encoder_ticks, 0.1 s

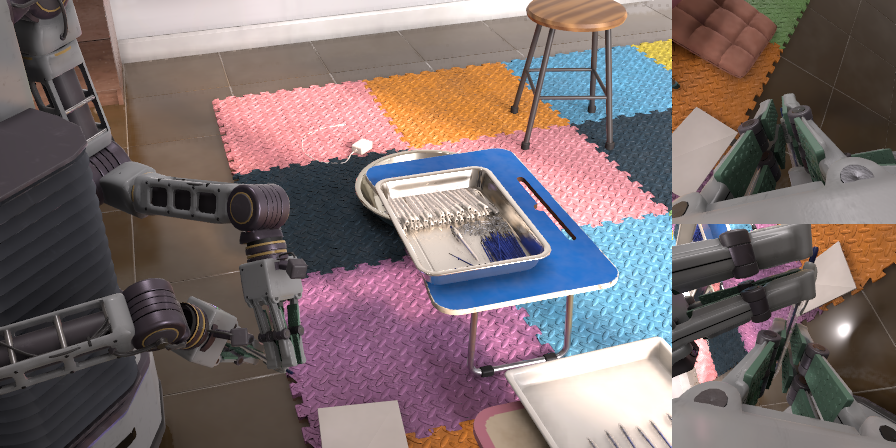R joints 33 16 -62 87 59 -55 -124, 503 143 414, 7 66 -75, -9 -74 -66, 8. L joints 0 5 -4 104 30 -73 5, 573 153 422, 45 -44 -77, -10 -89 45, 9. Torso joints 15. Camera 1121 -551 1252, -45 70 -56, 86 52 -3
2429,2235,1347,3036,2719,1427,632,8,2047,2105,2008,3233,2390,1220,2101,9,15

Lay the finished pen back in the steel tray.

2428,2237,1346,3041,2710,1430,640,26,2047,2105,2008,3233,2388,1218,2103,0,15
